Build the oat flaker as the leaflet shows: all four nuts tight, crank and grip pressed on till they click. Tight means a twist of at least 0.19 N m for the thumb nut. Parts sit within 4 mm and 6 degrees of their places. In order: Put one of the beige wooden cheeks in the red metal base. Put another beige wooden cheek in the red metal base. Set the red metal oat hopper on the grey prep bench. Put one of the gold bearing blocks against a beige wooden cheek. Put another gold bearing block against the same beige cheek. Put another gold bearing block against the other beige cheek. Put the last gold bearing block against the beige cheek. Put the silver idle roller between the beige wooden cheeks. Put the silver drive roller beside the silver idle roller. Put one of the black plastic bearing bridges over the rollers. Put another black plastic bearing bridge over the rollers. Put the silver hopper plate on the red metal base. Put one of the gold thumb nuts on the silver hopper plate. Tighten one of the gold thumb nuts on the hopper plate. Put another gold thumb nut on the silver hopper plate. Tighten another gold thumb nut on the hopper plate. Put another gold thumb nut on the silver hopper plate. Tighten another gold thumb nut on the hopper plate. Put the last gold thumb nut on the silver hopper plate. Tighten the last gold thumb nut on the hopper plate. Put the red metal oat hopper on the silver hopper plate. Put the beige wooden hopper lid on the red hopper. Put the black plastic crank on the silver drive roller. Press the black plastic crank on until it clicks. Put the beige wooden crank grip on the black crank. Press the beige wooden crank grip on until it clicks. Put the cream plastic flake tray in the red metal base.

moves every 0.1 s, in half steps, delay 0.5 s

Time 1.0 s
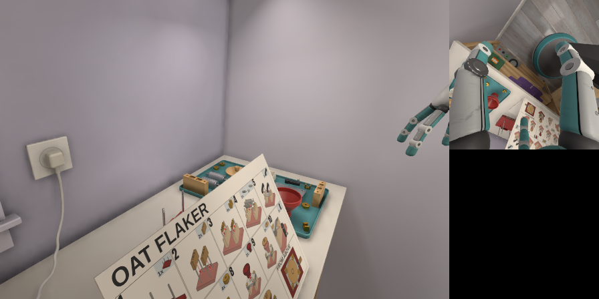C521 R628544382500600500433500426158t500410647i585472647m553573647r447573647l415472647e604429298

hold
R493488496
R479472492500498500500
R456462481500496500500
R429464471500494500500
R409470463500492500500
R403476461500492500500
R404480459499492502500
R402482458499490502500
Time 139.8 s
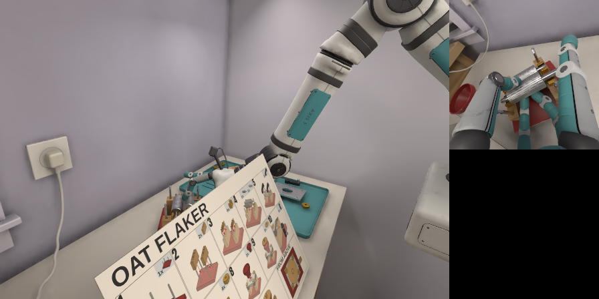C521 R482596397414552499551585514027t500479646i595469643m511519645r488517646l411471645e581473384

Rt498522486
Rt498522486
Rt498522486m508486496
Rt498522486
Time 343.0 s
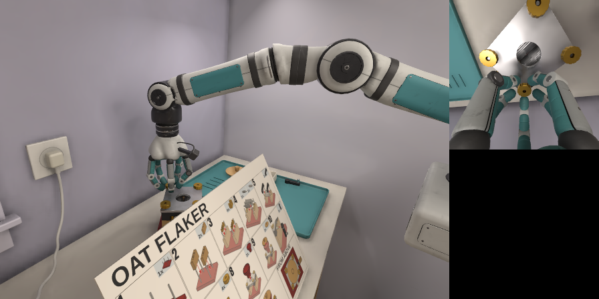C521 R466588408500600500404500473032t500476647i523492647m514519647r486519647l477492647e563503385

R504496501500394500500
R504496501500394500500
R502498499500394500500t500502500i499501500m499499500r501498500l502501500
R502498499500394500500t500505500i496502500m497496500r503496500l505502500
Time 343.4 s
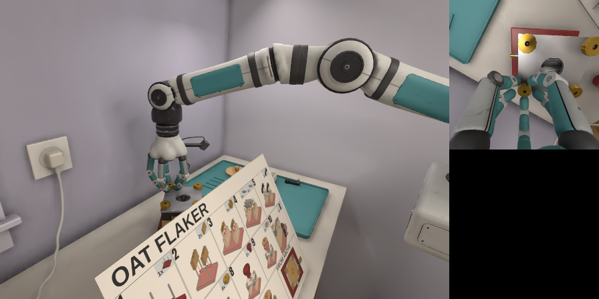C521 R466588408500600500442500418032t500476647i523492647m514519647r486519647l477492647e562503385

R504498501499396502500t500505500r503496500
R504498501499402502500t500505500i495501500m497496500r503496500l505502500
R504496501500414500500t500505500i495501500m497496500l506502500
R504496499500444500500t500500499i495501500m499500500r501499499l501500499
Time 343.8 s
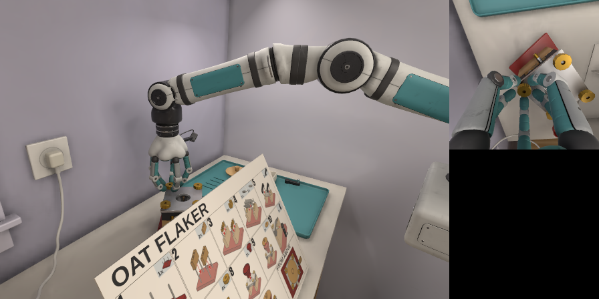C521 R466588408501600500517500402032t500476647i523492647m514519647r486519647l477492647e563503385

R504498499500480500500t500502499i498501499m498497499r503497498l504501498
R504498499500524500500t500506497i494502496m495493496r506493496l508503495
R502498499500560500500t500508496i492503495m494492495r507491495l511505494
R504498501500586500500
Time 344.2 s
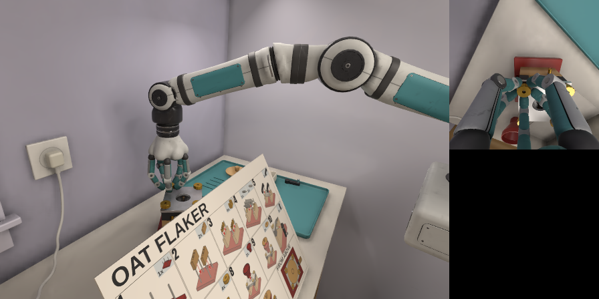C521 R466588408500600500579500439024t500481647i519494647m512516647r488516647l481494648e563502385

R504496501500598500500t500508496i491504495m493492495
R504496501500604500500i490504494m493491494r507490494l512503494
R504496501500606500500t500509496i489504494m492490493r508489493l513504493
R504496499500606500500i489505494m491490493l514504493
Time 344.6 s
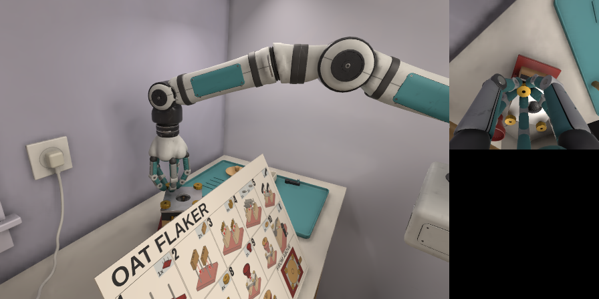C521 R466588408500600500581500442022t500481647i517494647m511515647r488515647l482494647e563502385

R502496501500606500500r508488493
R502496501500606500500
R504496501502606501500
R504496501502606501500
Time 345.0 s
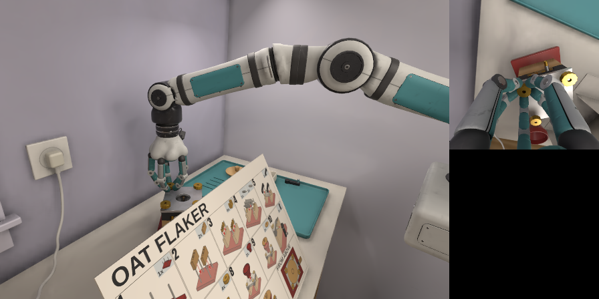C521 R466588408500600500522500402021t500482646i517494646m511515647r489515647l482494647e563503385

R502496501500606500500
R502496501500608500500
R504496501500608500500
R504496501499606502500
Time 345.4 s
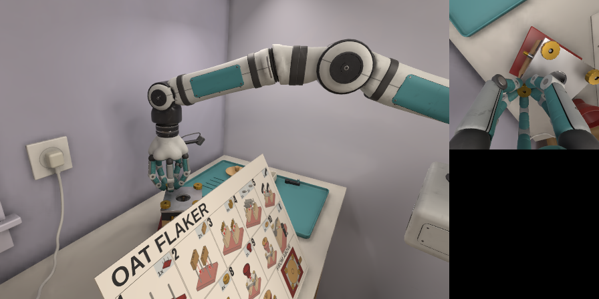C521 R466588408501600500447500415021t500482647i517494646m511515647r489515647l483494647e563503385

R504496501499606502500
R504496501500606500500
R504496501500606500500
R504496501500606500500
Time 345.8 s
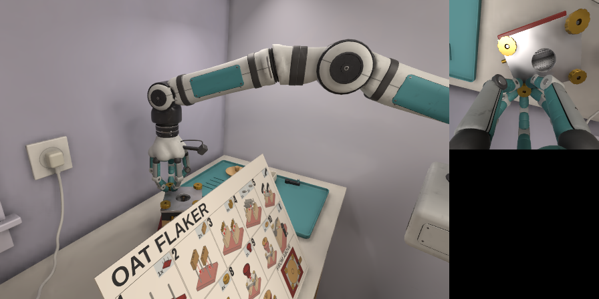C521 R466588408501600500401501488021t500482647i517494646m511515647r489515647l483494647e562503385

R504496501500606500500
R504496501500606500500
R504496501500606500500t500509495i488505493r507489493l512504493
R504496501500606500500
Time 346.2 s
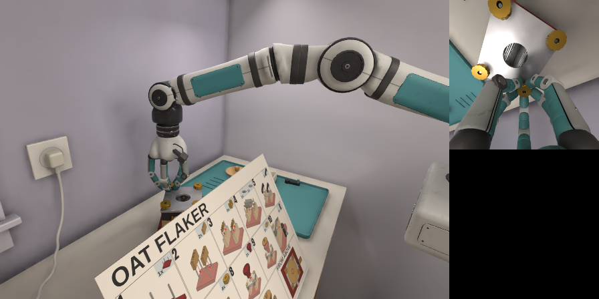C521 R466589408500600499421500562021t500482647i517494646m511515647r489515647l483494647e563502385

R504496501500606500500
R504496501500606500500
R504496501500606500500
R504496501500606500500
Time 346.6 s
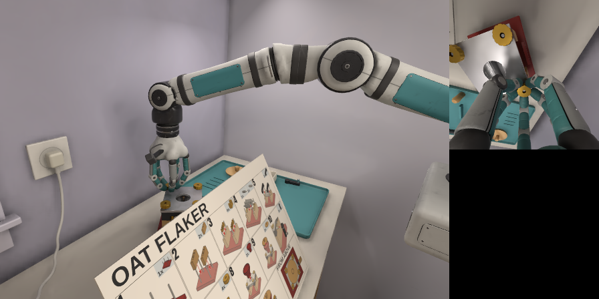C521 R466589408500600499479500598021t500482647i517494646m511515647r489515647l483494647e563502385

R504496501500606500500
R504496501500602500500t500505498i494503497m495494497r504494497l507502497
R504496501500592500500t500501500i499500500m500499500r501499500l501500500
R504496499502570501500t500499500i501500500m501500500r500501500l499500500
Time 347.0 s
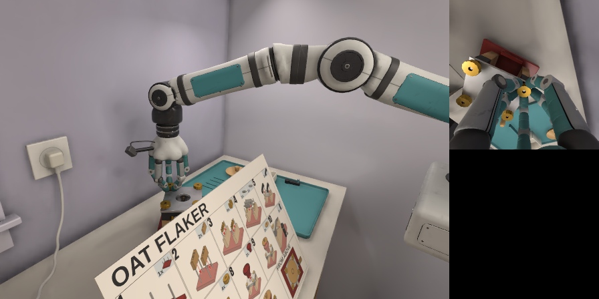C521 R465589408500600499554501584021t500482647i517494646m511515647r489515647l483494647e563502385

R504498499502536501500i501500500m501501500
R504498499500510500500t500499499i501500499r500500499l500500499
Ri501500499m500501499r499501499l499500499
Rt500496499i504499499m502504499r497504499l496498499
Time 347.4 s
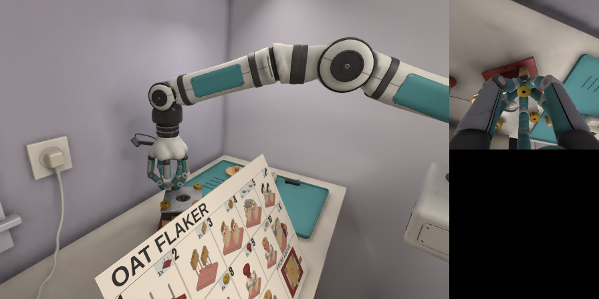C521 R465589408500600500599500516022t500481647i517494647m511515647r488515647l482494647e563502385

Rt500495500i505499500l495498500
Rt500496500i503499501r498503500l497499500
R504496501t500499500l499500500
hold
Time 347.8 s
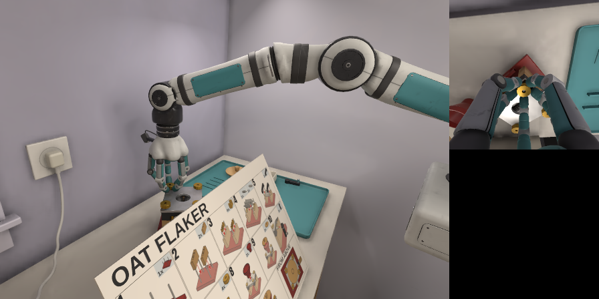C521 R466589408500600500600500500025t500479647i519493646m513516647r488516647l480493647e563502385

hold
hold
R502498499500466500500
R502498499500432500500
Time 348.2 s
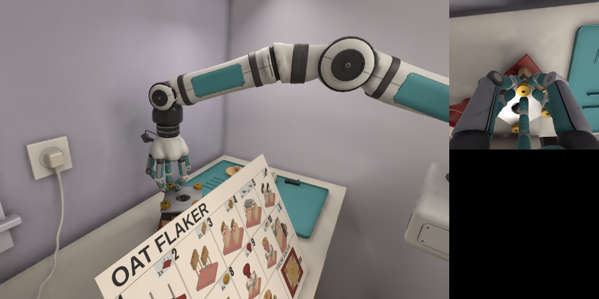C521 R466588408500600500600500501033t500475647i523492647m515519646r485520646l476492647e563502385

R502498499500410500500
R504496499500400500500
R504496501500394500500
R504498501500394500500
R504498501500394500500
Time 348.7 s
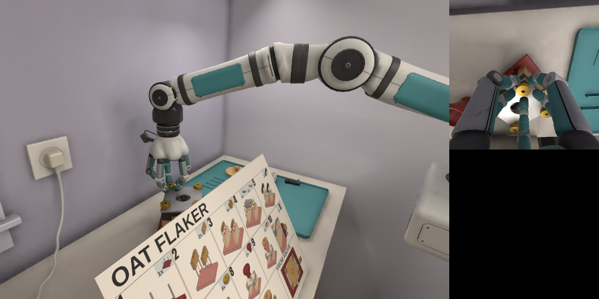C521 R466588408500600500597500525033t500475646i523492647m515520646r485520646l477492647e563502385

R502498499500394500500
R502496499500394500500
R502498499500394500500
R504498501500394500500
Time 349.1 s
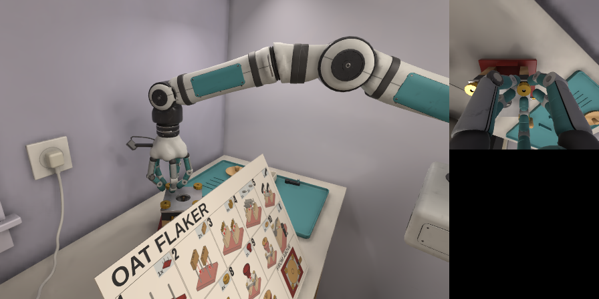C521 R466588408500600500561500579033t500475646i523492647m515520646r485520646l477492647e563502385

R504498501500394500500
R504496499500394500500
R502496499500394500500
R502498499500394500500
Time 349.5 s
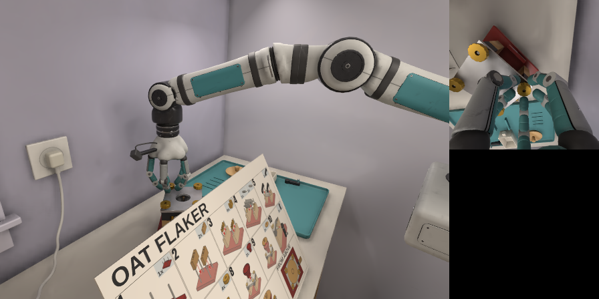C521 R466588408500600500477500597033t500475646i523492647m515520646r485520646l477492647e563502385

R502498501500394500500
R504498501500394500500
R504498499500394500500
R504498499500394500500
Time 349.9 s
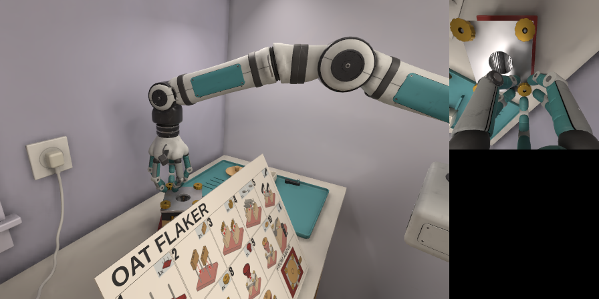C521 R466588408500600500421500561033t500475646i523492647m515520646r485520646l477492647e563502385

R502496499500394500500
R502496501500394500500
R502498501500394500500
R504498499500394500500
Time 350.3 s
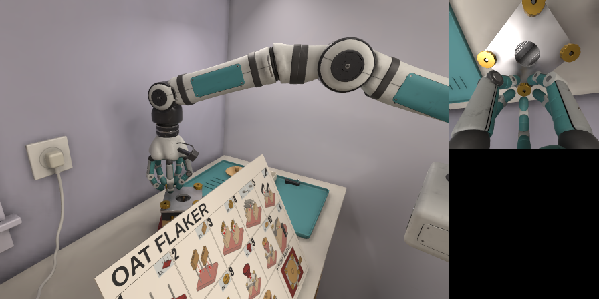C521 R466589408500600500401500487033t500475646i523492647m515520646r485520646l477492647e563502385

R504498499500394500500
R502496499500394500500
R502498501500394500500t500501500i499501500l501500500
R504498501499394502500t500504500i495502500m497497500r502497500l504502500
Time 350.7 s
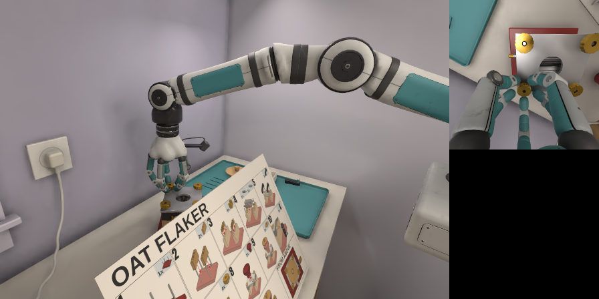C521 R466588408500600500439500421033t500475646i523492647m515520646r485520646l477492647e563503385

R504498501499394502500t500505500r503497500l505502500
R504496499500402500500t500505500i494502499m497497500r503497500l505502500
R502498499500412500500t500505500i494502499m497496500r503496500l505502500
R502498499500438500500t500499500i499500500l501500500
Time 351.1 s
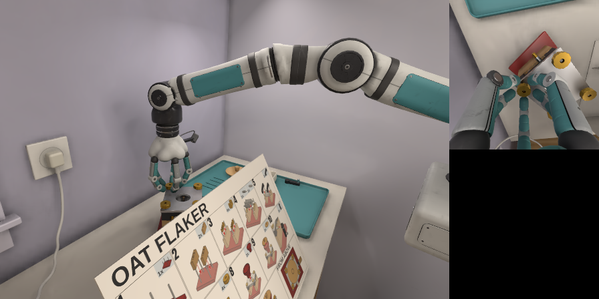C521 R466588408500600500513500401033t500475646i523492647m515520646r485520646l477492647e562503385

R504498499500472500500t500499499m499498500r501498500
R504498499500512500500t500509496i487503493m494491494r507491494l513505493
R502498501499550502500t500518491i476507485m488483487r513483487l523509486
R502498501499578502500t500522487i470510479m483478481r517478481l529511479
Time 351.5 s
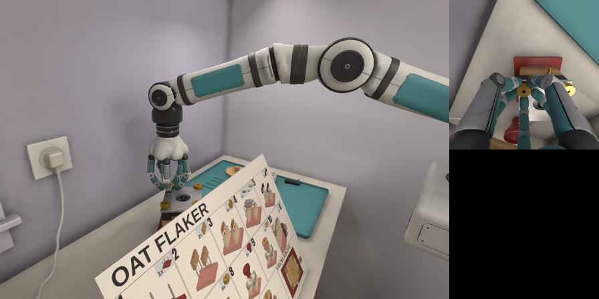C521 R466588408500600500577500436025t500480647i518494647m512517646r488517646l481494647e563503385

R504496499500594500500r516477481l528509480
R504496499500602500500r515477481l528508480
R502496499500604500500t500519488
R502496499500604500500
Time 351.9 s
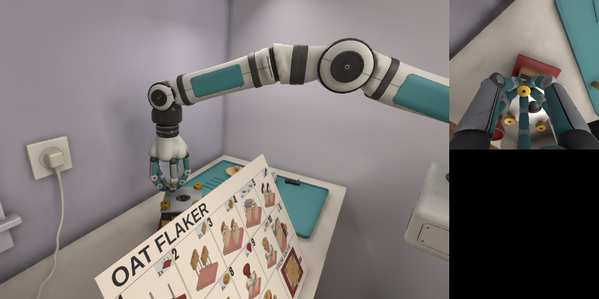C521 R466589408500600500579500439021t500482646i517494647m511514646r490515646l483494647e563503385

R502496499500604500500
R502496499500606500500
R502496499500606500500
R502496499500604500500
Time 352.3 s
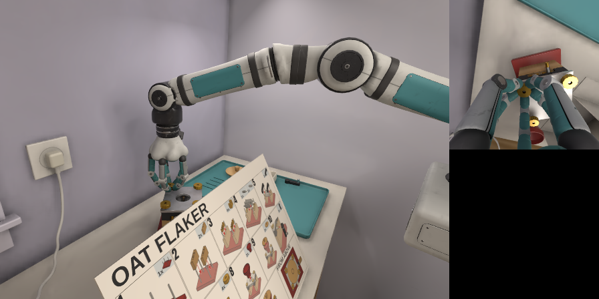C521 R466589408500600500519500402020t500483646i516495646m511514646r490515646l483494646e563502385

R502496499500604500500
R502496501500604500500
R504496501500606500500
R504496501499606502500r514476482l528508481
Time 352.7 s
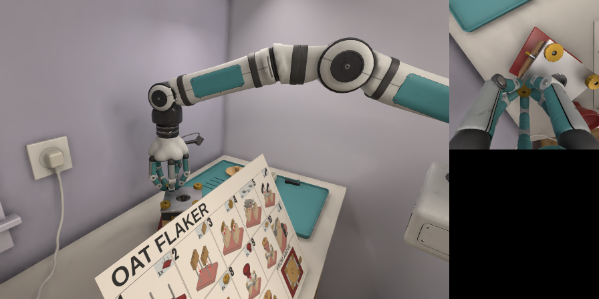C521 R466589408500600500444500417020t500483646i516495646m511514646r490515646l483494646e563503385

R504496501499604502500
R504496501500604500500
R502496501500604500500
R502496499500604500500
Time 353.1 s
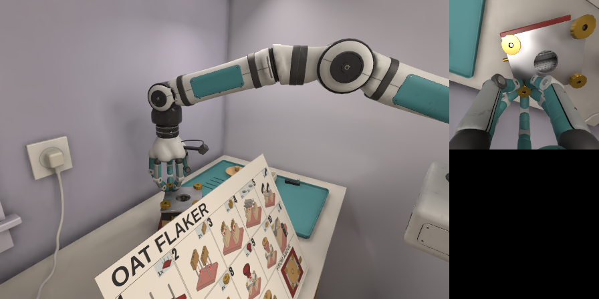C521 R466589408501600500402501480020t500483646i516495646m511514646r490515646l483494646e562503385

R504496499500606500500
R504496501500606500500
R504496501500596500500
R504496501500584500500t500518489i473510480m483480482r515478482l527507481
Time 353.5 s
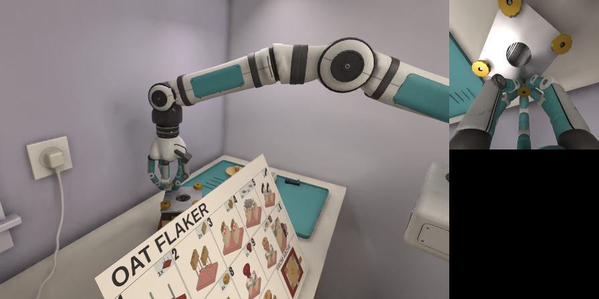C521 R466589408500600500411500545019t500483646i516495646m511514646r489514646l483494646e563503385

R504496499500566500500t500513493i479508487m487486489r511484489l521504488
R504496499500550500500t500515492i477509485m485484487r512482487l523504486
R504496499500544500500t500517490i475510482m483482484r513479484l526505483
R504496501500546500500t500519489i472512479m480480482r513476482l528505481
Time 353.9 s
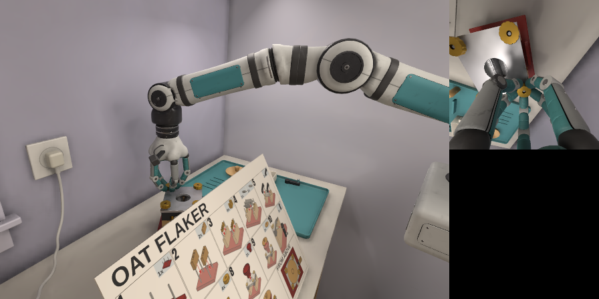C521 R465589408500600500468500595019t500483646i516495646m511514646r489514646l483494646e562503385

R504496501502548501500t500519488m480480481l529504481
R504496501502550501500i473515479r511475482l529502481
R504496499500546500500i474517479m479482482l530499481
R504496499500540500500i475518479m477484482r508474482l530496481
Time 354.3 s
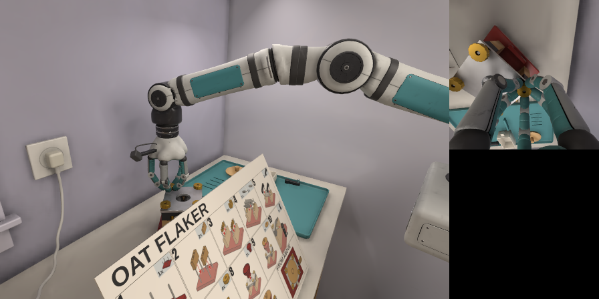C521 R466589408500600500517500599020t500482646i516493647m512513646r491516646l483496646e562503385

R504494499500526500500i475519479m476485482r507473483l531494481
R504494499500512500500
Ri475520479m476485482r506472482l531493480
hold
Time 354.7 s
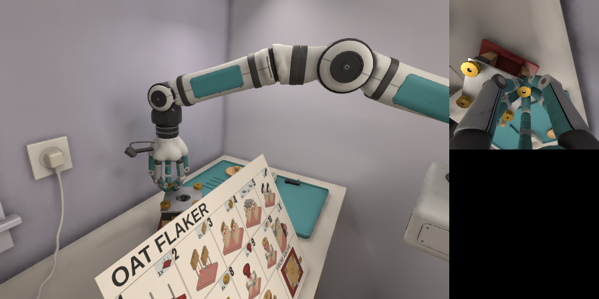C521 R465589408500600500549500587019t500483646i515491646m514511645r494517645l482499646e562503385

Rt501518489i475516480m479484483r508475483l530496481
Rt500508496i488507493m491493494r504489494l514498493
Rt500500499i500499500m501500500r501500500l500501500
Rt500499500r500501500
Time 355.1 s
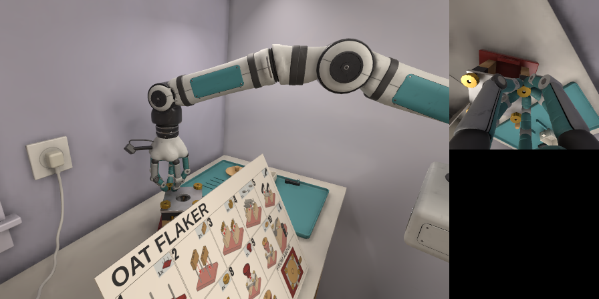C521 R465589408500600500559500581019t500482646i515491646m513511645r493516645l482498646e563503385

Ri500501500m500501500l500499500
Rt500500499i500501499r499500499l500499499
Rt500499499i501501499m500502499r498501499l499498499
Rt500497499i503500499m501503499r497502499l497498499
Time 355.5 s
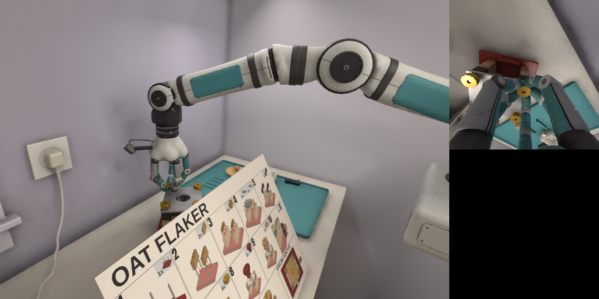C521 R466589408500600500559500581021t500481646i516491647m514512645r493517645l481498646e563503385

Rt500497500i503500499m501503499r497502500l496498500
Rt500498500r499501500l498499500
Rt500499501i503501500m499502501r498500501l498498501
Rt500499501m498503502r497499502l500497501
Ri502502501
